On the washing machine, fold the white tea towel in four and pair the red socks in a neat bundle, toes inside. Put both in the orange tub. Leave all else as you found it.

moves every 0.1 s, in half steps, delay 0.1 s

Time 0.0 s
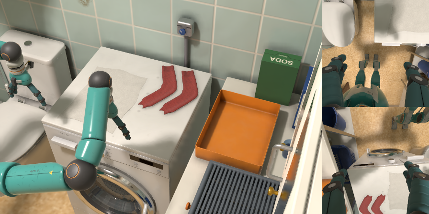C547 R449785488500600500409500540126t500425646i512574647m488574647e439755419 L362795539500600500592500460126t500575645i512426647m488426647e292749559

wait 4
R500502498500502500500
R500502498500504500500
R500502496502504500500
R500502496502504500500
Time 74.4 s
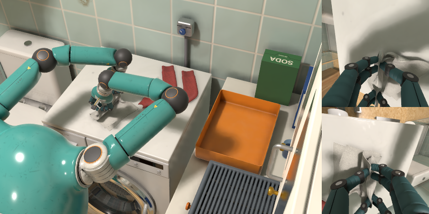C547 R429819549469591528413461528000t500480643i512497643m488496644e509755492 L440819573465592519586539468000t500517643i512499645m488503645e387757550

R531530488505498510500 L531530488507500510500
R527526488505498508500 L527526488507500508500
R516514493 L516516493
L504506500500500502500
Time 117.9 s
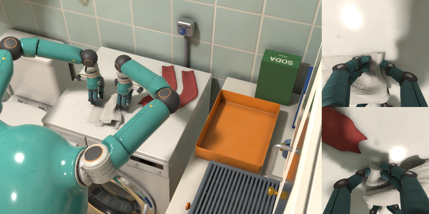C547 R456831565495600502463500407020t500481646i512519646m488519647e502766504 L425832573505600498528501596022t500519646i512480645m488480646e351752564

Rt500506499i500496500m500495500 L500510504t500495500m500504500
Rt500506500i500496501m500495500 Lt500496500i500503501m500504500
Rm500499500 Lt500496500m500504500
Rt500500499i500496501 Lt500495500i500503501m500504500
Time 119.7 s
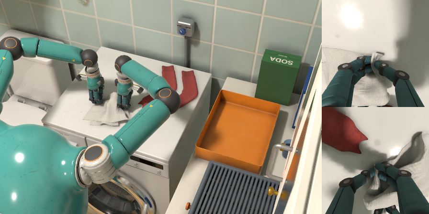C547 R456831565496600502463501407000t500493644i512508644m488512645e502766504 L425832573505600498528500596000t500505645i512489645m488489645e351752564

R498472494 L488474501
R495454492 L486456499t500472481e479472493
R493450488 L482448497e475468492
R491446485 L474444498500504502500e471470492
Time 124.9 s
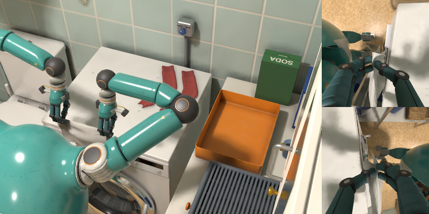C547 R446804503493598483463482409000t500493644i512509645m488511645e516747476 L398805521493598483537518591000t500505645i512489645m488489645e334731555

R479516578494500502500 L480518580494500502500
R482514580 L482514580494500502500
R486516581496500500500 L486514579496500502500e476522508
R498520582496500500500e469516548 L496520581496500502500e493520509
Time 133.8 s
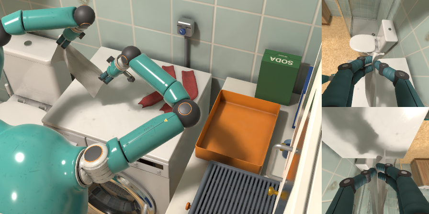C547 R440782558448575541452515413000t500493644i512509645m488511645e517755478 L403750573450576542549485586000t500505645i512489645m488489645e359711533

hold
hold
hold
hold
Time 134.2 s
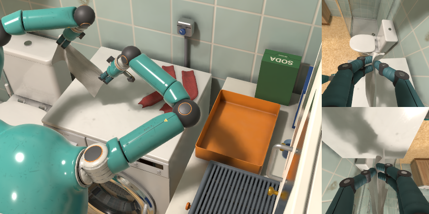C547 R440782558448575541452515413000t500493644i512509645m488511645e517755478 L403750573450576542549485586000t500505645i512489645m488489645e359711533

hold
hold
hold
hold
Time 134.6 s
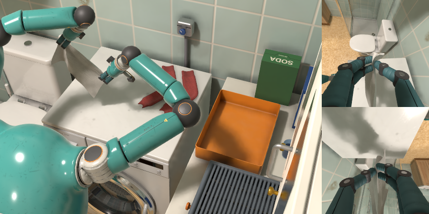C547 R440782558448575541452515413000t500493644i512509645m488511645e517755478 L403750573450576542549485586000t500505645i512489645m488489645e359711533

hold
hold
hold
hold
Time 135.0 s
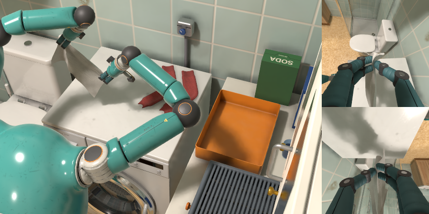C547 R440782558448575541452515413000t500493644i512509645m488511645e517755478 L403750573450576542549485586000t500505645i512489645m488489645e359711533

hold
hold
hold
hold
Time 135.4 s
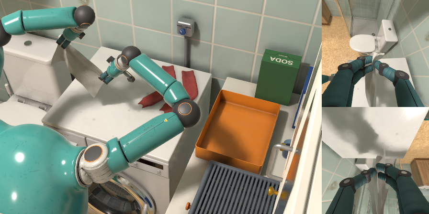C547 R440782558448575541452515413000t500493644i512509645m488511645e517755478 L403750573450576542549485586000t500505645i512489645m488489645e359711533

R501498482491498489500 L487516487491496491500
R501494462482494477500 L474536474482494477500
R498488446472492468500 L463554463472492466500
R496488438465492460500 L459566453465490460500
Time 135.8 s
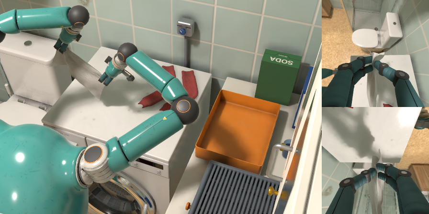C547 R441782552456584533456512411000t500493644i512509645m488511645e516752479 L400755569457584534545487588000t500505645i512489645m488489645e354711535

R491486434465492458500 L460572445463492459500e387536550
R487486433465494460500 L462572439463494461500e386560558
R483484429467496462500 L463566432465494464500e395562546
R477486423470498466500 L467560428466496468500e406562533
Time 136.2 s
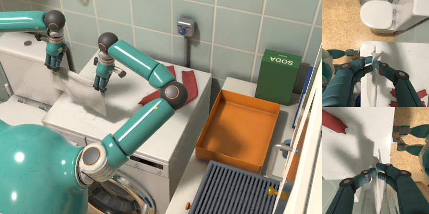C547 R439779537482598508463500407000t500493644i512509645m488511645e508742487 L392771556483598509538499593000t500505645i512489645m488489645e331718545

R472490422474498478500e465464515 L468542422473498480500e427546517
R471496424479500491500e482476503 L468524422479498491500e450532508
R473498424484500499500e494484494 L470512420484500497500e466522504
R473504428488500503500e501492492 L471510426486500503500
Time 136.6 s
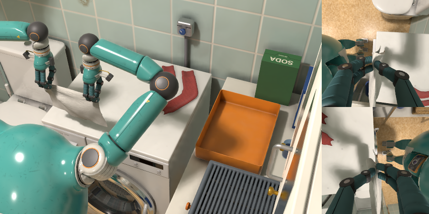C547 R433777518496599489463489408000t500493644i512509645m488511645e500734490 L385778537495599490537511592000t500505645i512489645m488489645e314728549

R476522438490500505500e504502496 L474524438488500505500
R480542451492500503500e508510499 L478542451490500503500
R490560473494500502500e508520505 L488560473
R497570492e511528511 L495568492
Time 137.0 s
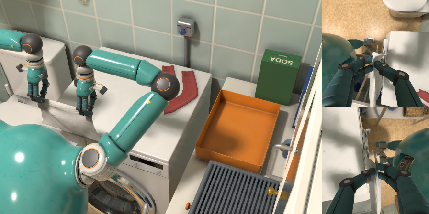C547 R429784508494599484463483408000t500493644i512509645m488511645e501735489 L381785527494599484537517592000t500505645i512489645m488489645e311730549

R505572508e511532513 L503570510
R510566521e509534515 L510566521
R520554549498500502500e507538518 L520554549498500502500
R529542574496500502500e505536518 L529540574496500502500
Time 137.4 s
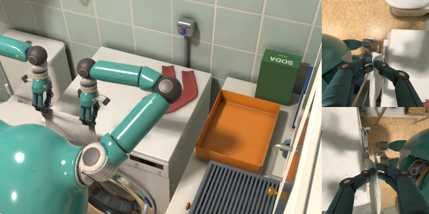C547 R431799513493598483463482409000t500493644i512509645m488511645e503743493 L383800532493598483536518591000t500505645i512489645m488489645e314736554

R536536586e498534522 L534536588
R536536590498500500500e496534524 L536536590498500500500
R536540590e492534527 L536540590498500500500
R536548590e490534527 L537546592
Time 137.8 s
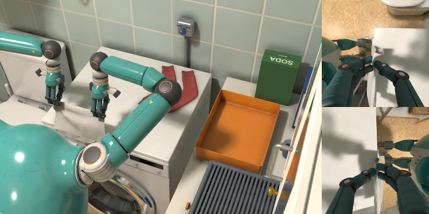C547 R437807529492598480463479409000t500493644i512509645m488511645e503749497 L389808548492598480536521591000t500505645i512489645m488489645e319740558

R537550592e486536529 L537548592
R536550590e482536531 L536550590
R531544576e482528529 L532544578
R527536566e480524526 L527536566e523520508
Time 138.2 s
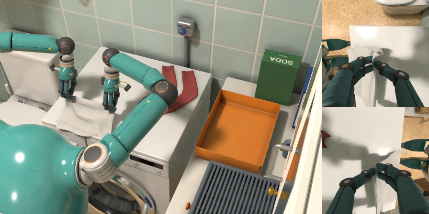C547 R446818550492598480463479409000t500493644i512509645m488511645e499758505 L397819569492598480536522591000t500505645i512489645m488489645e331750564

R522530555e481522521 L522528555e533522510
R520522549e481516519 L522522551e533520508
R519526547e479520522 L519526547
R519522547e477518522 L519522545
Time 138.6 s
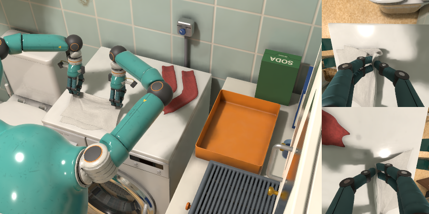C547 R450824560492598480463479409000t500493644i512509645m488511645e495762508 L401825579492598480536522591000t500505645i512489645m488489645e336753566

R517520543e477516520 L517520543
R515516535 L515516537
R507510520 L508510522
hold
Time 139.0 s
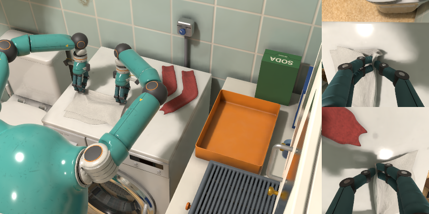C547 R453828568492598481463479409000t500493644i512509645m488511645e491765512 L405829588492598480536521591000t500505645i512489645m488489645e343758567

R500498500
hold
L500500500
hold
R500500500t500522487i500483492m500484493 Lt500476484i500518492m500518492
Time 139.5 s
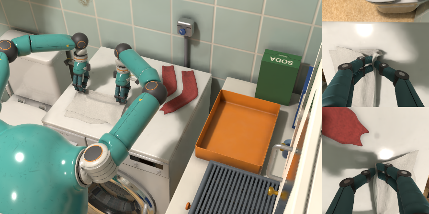C547 R453828568492598481463479409000t500493644i512509645m488511645e490766513 L405829588492598481536521591000t500505645i512489645m488489645e344758567

Rt500504495i500498497m500498498 Lt500495495i500503498m500503498
Rt500483501i500515501m500514502 Lt500518500i500487501m500487501
Rt500476502i500521502m500520502 Lt500526501i500480502m500480502
Rt500476503i500521502m500519502 Lt500526502i500480502m500480502
Rt500487501i500511501m500510501 Lt500514501i500489501m500489501
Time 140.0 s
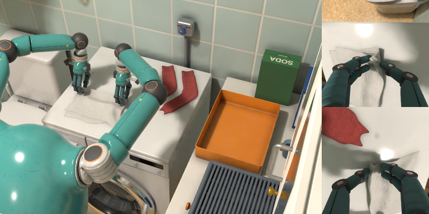C547 R453828568492598481463480409031t500476645i512523646m488524646e490766513 L405829588492598481536521591030t500524645i512476646m488476646e343758567

Rt500496500 Lt500504500i500496500m500496500
hold
R500492502 L500490502
R502474504 L502472504
R498462500 L502458498
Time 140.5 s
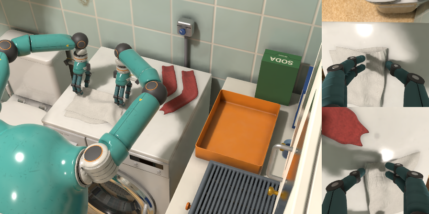C547 R453827568492598481463479409045t500468645i512530647m488531647e490766513 L405828588492598481536521591045t500532646i512469647m488469647e343758567

R493462488502500500500 L499456486502500498500
R486474467508498497500 L491468465508500497500
R476486444516498493500e541470463 L488484441516500493500
R469496428518500493500e543468459 L482496423520500493500
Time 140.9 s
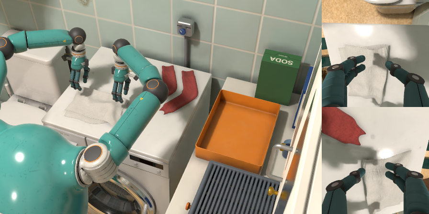C547 R452820566493598483464482409045t500468645i512530647m488531647e493762510 L404820585493598483536518591045t500532645i512469647m488469647e340753565

R464500422518500495500 L480500417519500491500
R469502432516500495500 L483502429516500493500
R478502451512500495500 L488502449510500495500
R486502471 L494502468506500498500
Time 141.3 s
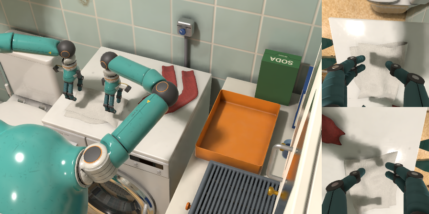C547 R445820551499600497463497407045t500468645i512530647m488531647e501756502 L401820569499600497537503593045t500532645i512469647m488469647e328747563

hold
hold
R500500500500500500500 L500500500
hold
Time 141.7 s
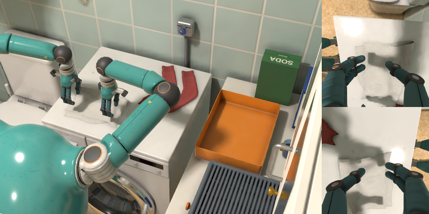C547 R443820547500600500463500407045t500468645i512530647m488531647e502755501 L400820565500600500537500593045t500532645i512469647m488469647e327746562

hold
R501520492t500502500i500498500m500498500 L498524500t500498500i500502500m500502500
R501540484t500508499i500493499m500493499 L496546502500502500500t500491498i500507499m500507499e502514506
R501546486t500503499i500497499m500497499 L494550502t500497500i500502500m500503500e504514506
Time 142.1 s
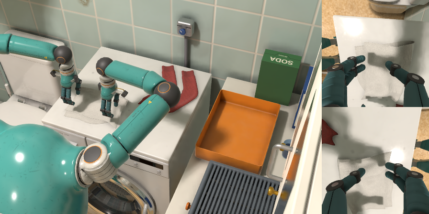C547 R443821546500600500463500407045t500468645i512530647m488530647e502756501 L400821565500600500537500593045t500531645i512469647m488470647e327747563

R501538490t500509498i500492498m500492498 L496542502t500491498i500508499m500508499
R501532492t500498501i500502501m500502501 L498536500t500503501i500499500m500499500
R500528496t500497501i500503501m500503501 L500530500
R500516500e498500502 L500516500
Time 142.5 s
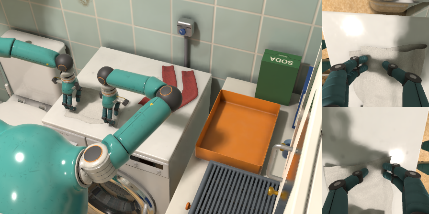C547 R444830544500600500463500407031t500475644i512524646m488524646e504760501 L399831565500600500538500593031t500524644i512475646m488476646e328750564

R500506500 Lm500497501
Rt500498501 Li500497501
Rt500497501i500503501 Lt500502500m500496501
Rt500502501i500498501m500496500 Lt500497500i500501501m500501501
R500508500t500504501i500496501m500495500 L500508500t500496500i500502501m500503501
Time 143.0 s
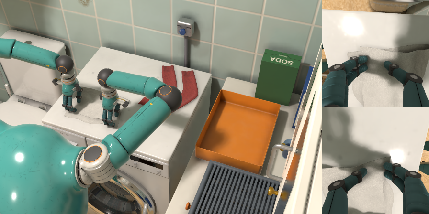C547 R444831544500600500463500407037t500473645i512526646m488528647e503760501 L399832565500600500538500593036t500528645i512474645m488475646e328751564

Rt500504500m500495500 L500510500i500502501
Rt500505500i500495500m500495500 L500510502500500500500t500496500i500503501m500503501
Rt500505500i500495500m500495500 Lt500496500i500503501m500503501
Rt500505500i500495500m500495500 Lt500496500i500503501m500504501
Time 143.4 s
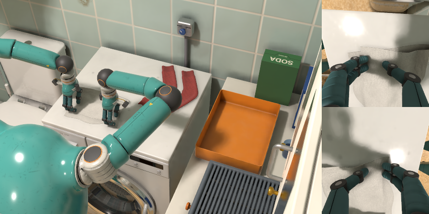C547 R443831544500600501463500407029t500476645i512522646m488522647e503760501 L399832565500600500538500593029t500524645i512477646m488477646e328751564

Rt500505500i500495500m500495500 Lt500496501i500503501
Rt500505500i500495500m500495500 Lt500496500i500503500m500504500
Rt500500499m500495500 Lt500495500i500504501m500504501
Rt500498500i500495500m500494500 Lt500494500m500504501
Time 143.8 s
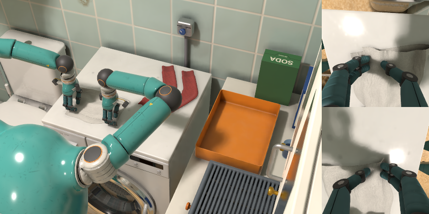C547 R443831544500600501463501407019t500481645i512518646m488517647e503760501 L399832565500600500538500593023t500520646i512480646m488480646e328751564

R502510500t500498500i500495500m500494499 Li500504500m500500501
Rm500494499 Lt500500499i500504500m500499500
Ri500496500m500494499 Li500505500
Ri500496501m500495500
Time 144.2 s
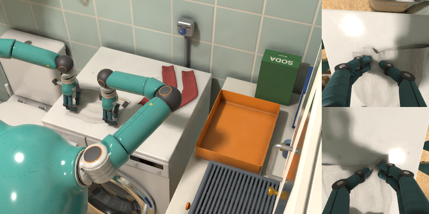C547 R443831543500600500463500407016t500479645i512513646m488512647e503760501 L399832565500600500538500593018t500517646i512483646m488481646e328751564

Rt500499501i500496501m500495500 Lt500493498i500503499m500504499
Ri500496501m500494500 Lt500481493i500511496m500513496
Ri500495500m500494499 Lt500472486i500519492m500520492
Ri500495500m500493499 Lt500474485i500520491m500521491
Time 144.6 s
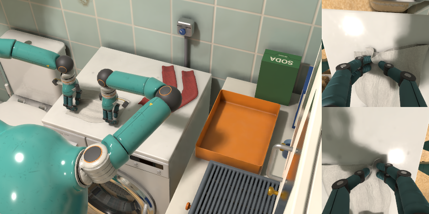C547 R443831543500600500463500407013t500479645i512510647m488508647e503760501 L399833565500600500538500593009t500512644i512487645m488485645e328751564

Ri500495500m500494500 Lt500482490i500517493m500515494
Ri500495500m500495500
Ri500494500
Rt500501500i500496500m500498499 Lt500483489i500518492m500509496
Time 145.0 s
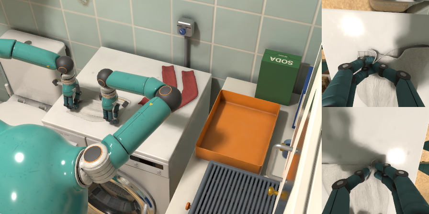C547 R443831543500600501463500407009t500478646i512505647m488503648e503760501 L399833565500600500538500593000t500501640i512491643m488499641e328751564

Rt500514495i500490495m500489494 Li500519492
Rt500526489i500483490m500480489
Rt500532483i500478486m500476485 Lt500482489m500509495
Rt500528485i500481488m500479487
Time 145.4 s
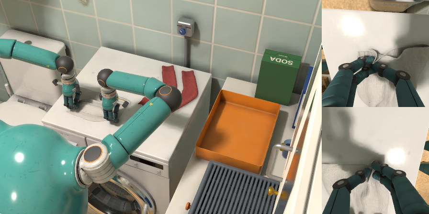C547 R443832544500600501463501407000t500483644i512500645m488498645e503760501 L399833565500600500538500593000t500501640i512492644m488499641e328751564

Lm500510495
Ri500483490
Li500520491
hold
Lt500482488
R504492502 L500490502
R504472506 L500468506
R507454512t500524487 L503450512
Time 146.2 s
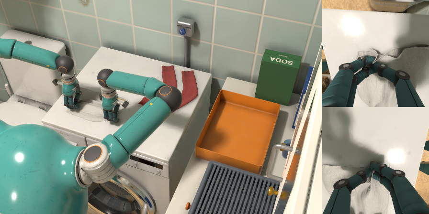C547 R444831544500600500463500407000t500487643i512493641m488498645e503760501 L399832565500600500538500593000t500501640i512492644m488499641e328751564

R507446514m500478487 L503442514
R510440523 L508436524
R514436533 L513434535
R515444535 L515444535
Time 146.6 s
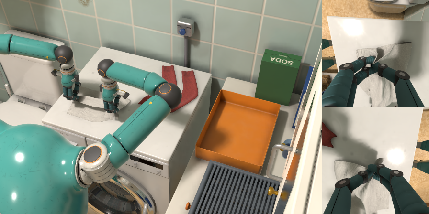C547 R445818548500600500463500407000t500488642i512492641m488499645e502754500 L401818569500600500538500593000t500501640i512492645m488499641e328745562

R512458527e490478501 L512458527
R507476516 L505476516
hold
L500500500
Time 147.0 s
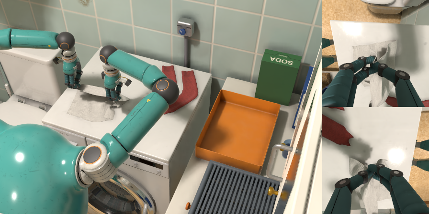C547 R447810553500600500463500407000t500488642i512492641m488499645e501751500 L403810574500600500538500593000t500501640i512492645m488499641e329744562

hold
hold
R500500500
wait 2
R507492520502500500500 L505492518
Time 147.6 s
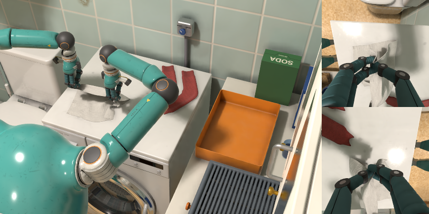C547 R447810553500600500463500407000t500488642i512492641m488499645e500751501 L403810574500600500538500593000t500501640i512492645m488499641e329744562

R515484541504500498500 L513484535502500500500e516494499
R522476561506500498500 L518476553506500498500e522492498
R527472574506500498500 L521474565506500498500e528496500
R530478582508500497500 L525480570508498497500
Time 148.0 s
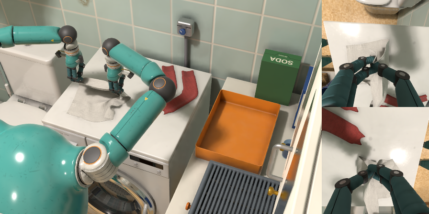C547 R451806563501600503463503407000t500488642i512492641m488499645e498751503 L406806583501600502538497593000t500500640i512492645m488499641e332743562

R530490584510500495500 L525490574508498497500
R530504586512500493500 L525504576510500497500
R530514584516500493500e468514528 L525514574512500495500
R530522584516500495500e466512526 L525522574512500495500
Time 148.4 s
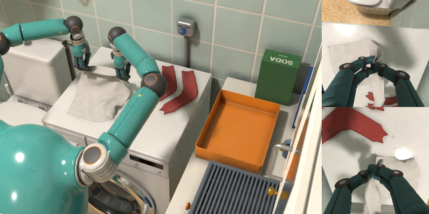C547 R457805581504599509463510407000t500488642i512492641m488499646e490753509 L411805599503600508537491592000t500500640i512492645m488499641e340745563

R528524582516500495500 L527524574512500495500
R525528572516500493500 L525530568512500497500
R522530561514500493500 L520528559512500495500t500482488
R518530551512500495500 L515530547510500495500
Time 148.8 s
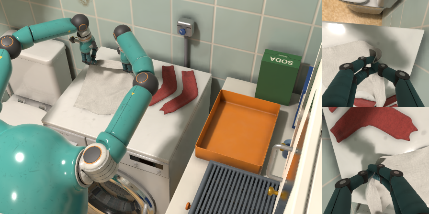C547 R463810598508598519464521409000t500488642i512492641m488499646e483757515 L417810614506599516537483591000t500500640i512492645m488499641e349751564

R515532545512500497500 L515532541508500497500
R515534539510500497500 L515536539508500497500i500520490
R515536537510500495500 L515536537508500497500
R513538537510500495500 L513536537508500497500
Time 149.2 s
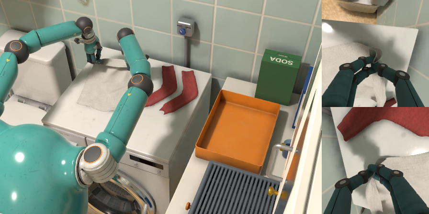C547 R466817607510596526464528411000t500488642i512492641m488499646e478763519 L420817623509597521536477590000t500500640i512492645m488499641e355757565

R511536537510500495500 L513536537508500497500
R510532533508500497500 L512534533508500497500
R510526527508500497500 L510528527506498498500
R505516516 L505516516
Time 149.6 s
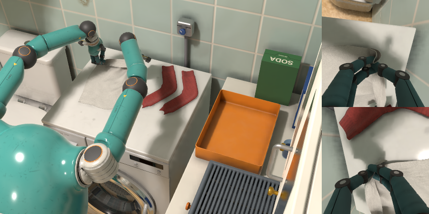C547 R469825615513594533465535413000t500488642i512492641m488499646e471770522 L423825632510596526536472589000t500500640i512492645m488499641e363765564

L502504504502500498500
hold
L498500500500500500500
hold
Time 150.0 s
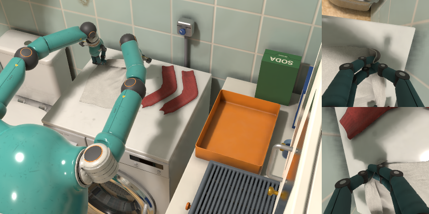C547 R469826616513593533466536413000t500488642i512492641m488499646e471771522 L423826632511596527535471589000t500500640i512492645m488499641e363765564

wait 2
Rt500522488i500490494m500479487 Lt500482489
Rt500513493i500501499m500490493 Lt500493495i500510495m500501499
Rt500495501i500522505m500514500 Lt500514503i500492500m500484504
Rt500482503i500536505m500525501 Lt500528505i500480502m500474505
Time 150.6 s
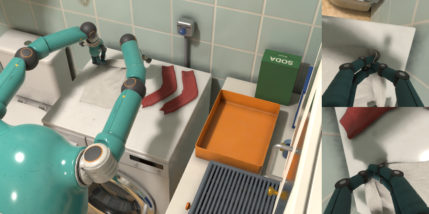C547 R469826616513593533466536413000t500488642i512495642m488500645e471771522 L423826632511596527536471589000t500501640i512492645m488498642e363766564

Rt500478504m500531502 Lt500529506i500477502m500472505
Rt500484502i500521502m500522501 Lt500521503m500482502
Rt500494500m500511500 Lt500509500i500493500
Rt500499500 Lt500503500
